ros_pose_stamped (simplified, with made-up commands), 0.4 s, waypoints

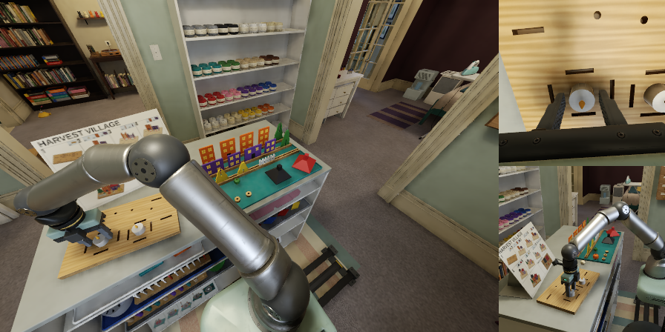R 455 431 42, 0 0 -100, -8 -100 0, 48. Base. Head -29 44. Camera 5 110 600, 63 -36 -69, -49 -87 0
pose: {position: {x: 0.4546, y: 0.4310, z: 0.0420}, orientation: {x: -0.999, y: 0.041, z: 0.000, w: 0.001}}
gripper: {position: 0.0483}
base: {forward: 0.0000, left: 0.0000, turn_left: 0.000}
head: {pan: -0.515, tilt: 0.762}

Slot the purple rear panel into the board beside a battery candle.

pose: {position: {x: 0.4591, y: 0.4123, z: 0.0964}, orientation: {x: -1.000, y: 0.019, z: -0.001, w: 0.001}}
gripper: {position: 0.0263}
base: {forward: 0.0000, left: 0.0001, turn_left: 0.000}
